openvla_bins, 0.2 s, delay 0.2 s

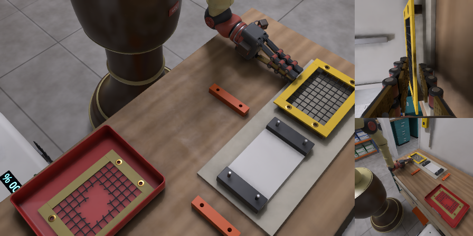R 320 -126 980, 71 66 -24, -12 46 88, 18. Base. Camera 1580, 0 -56 -83

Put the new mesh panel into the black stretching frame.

130 129 127 128 128 128 34 128 128 128
